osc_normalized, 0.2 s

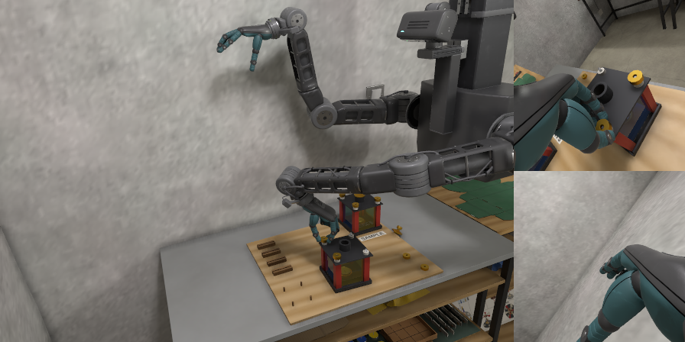R 666 -286 709, 59 -6 -81, 80 -7 59, 96, tips 15 -12 123, 21 106 124, 4 106 125, -13 107 122. L 515 -23 144, 1 -2 -100, 84 -55 2, 15, tips 22 -32 124, 24 -64 126, 5 -60 124, -10 -40 60. Base. Camera 970 881 830, -25 -88 -39, -94 31 -10

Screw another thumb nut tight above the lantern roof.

[0.000, 0.000, 0.000, 0.000, 0.000, 0.000, -1.00, 0.000, 0.000, 0.000, 0.000, 0.000, 0.000, 0.000, 0.000, 0.000, 0.000, 0.000, 0.000, 0.000, 0.000, 0.000, 0.003, 0.003, -0.030, 0.99, -0.008, -0.022, -0.013, -0.001, 0.010, -0.005, 0.004, 0.006, -0.005, 0.000, 0.000, 0.000, 0.000, 0.000, 0.000]
